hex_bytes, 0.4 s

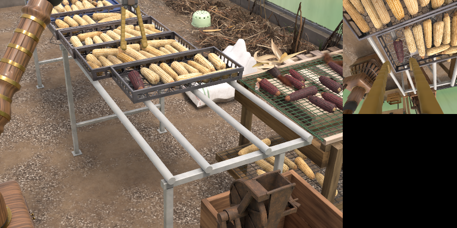R -176 884 2132, 9 94 -34, 97 1 26, 75. Camera 1923, 0 51 86, 100 0 0

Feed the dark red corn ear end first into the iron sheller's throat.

9CB81996C800800800762
